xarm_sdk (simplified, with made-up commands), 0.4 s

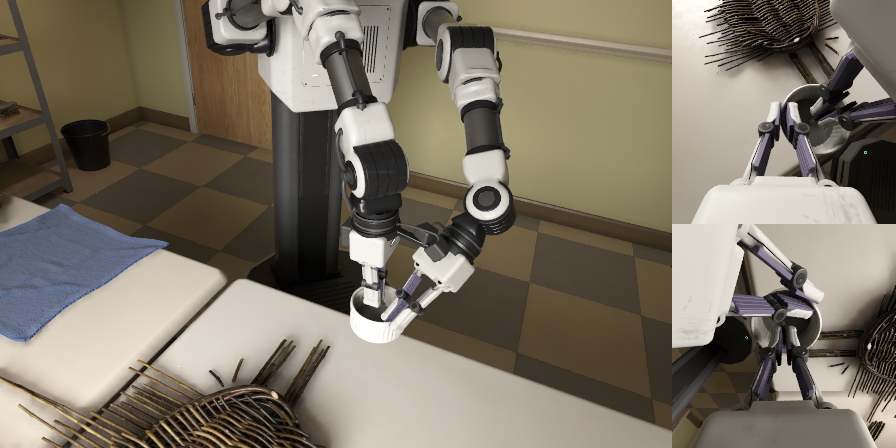R 668 -142 129, 2 8 -100, 68 -73 -4, 4. L 715 -127 117, 17 -72 -67, -97 -23 0, 7. Camera 1154 -412 628, -77 31 -56, 35 94 4
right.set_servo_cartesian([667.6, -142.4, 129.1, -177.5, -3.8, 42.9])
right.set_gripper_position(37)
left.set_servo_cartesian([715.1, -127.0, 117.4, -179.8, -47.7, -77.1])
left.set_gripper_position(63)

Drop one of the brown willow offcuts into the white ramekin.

right.set_servo_cartesian([667.1, -142.8, 124.6, -177.6, -3.7, 42.9])
right.set_gripper_position(133)
left.set_servo_cartesian([714.8, -126.8, 118.0, -180.1, -47.7, -76.9])
left.set_gripper_position(0)
